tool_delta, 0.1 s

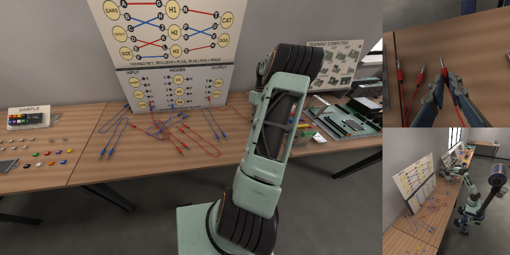R 364 514 502, 7 93 -36, -98 -1 -21, 13. Base. Head -7 47. Camera 592, 0 73 68, 100 0 0

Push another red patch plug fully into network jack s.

R491529472513500467487 E500500
